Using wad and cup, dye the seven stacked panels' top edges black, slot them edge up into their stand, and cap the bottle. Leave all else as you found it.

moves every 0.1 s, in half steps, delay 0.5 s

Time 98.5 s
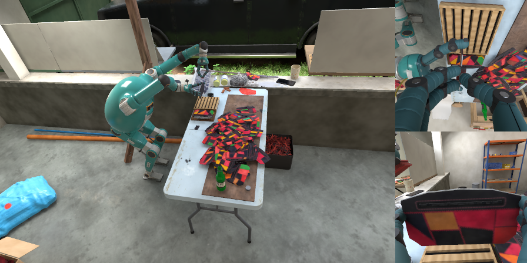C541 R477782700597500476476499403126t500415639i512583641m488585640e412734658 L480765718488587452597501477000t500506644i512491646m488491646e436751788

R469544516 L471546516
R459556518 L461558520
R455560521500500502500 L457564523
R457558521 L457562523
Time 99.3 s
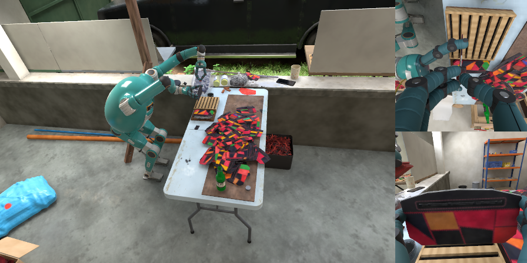C541 R470793703597501476476499403126t500415639i512583640m488585640e412742664 L473777722489586451597500478000t500506644i512491646m488491646e427755800

hold
hold
R500500500500498502500
R500502500
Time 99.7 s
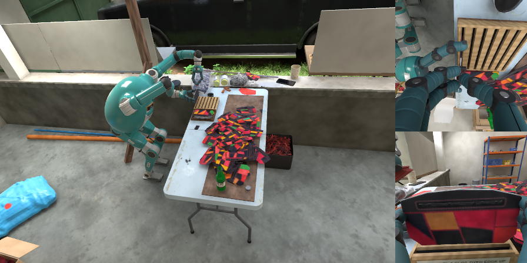C541 R463802707597501476476499403126t500415639i512583640m488585640e412748669 L466786726489586451597500478000t500506644i512491646m488491646e421755805

hold
R500504500
hold
R500502500
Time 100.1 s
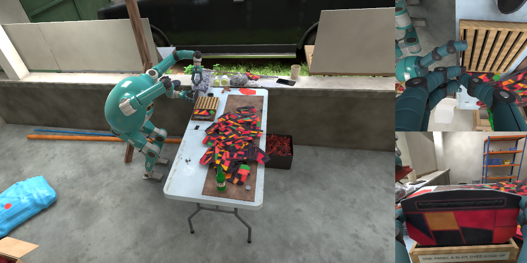C541 R463802707597502476476499403126t500415639i512583640m488585640e412748669 L466787726488586451597500478000t500506644i512491646m488491646e421755806

R500504500
hold
R500504500
Rm500477509
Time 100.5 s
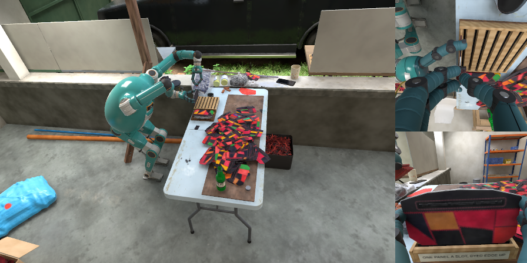C541 R463803707597502477477499403126t500415639i512583640m488585640e412748669 L466786726488586451597500478000t500506644i512491646m488491646e421755806

R500504500
hold
R500504500
hold
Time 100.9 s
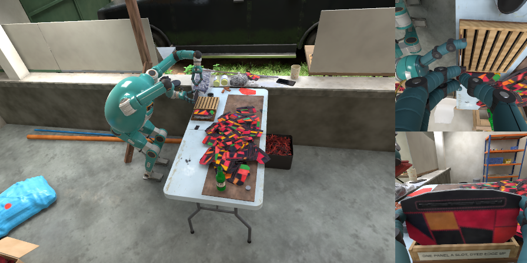C541 R463803707597502477477499403126t500415639i512583640m488585640e412749669 L466786726488586451597500478000t500506644i512491646m488491646e421755806

R500504500
R500504500
R500504500
R500500500
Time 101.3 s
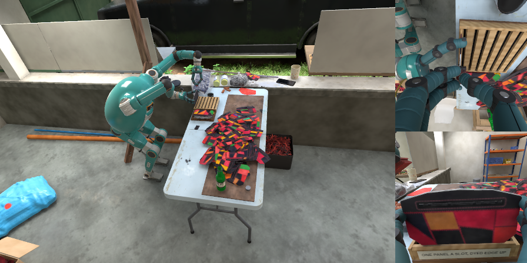C541 R463804707597502477477499403126t500415639i512583640m488585640e412749669 L466786726488586451597500478000t500506644i512491646m488491646e421755806

hold
hold
hold
R500500500
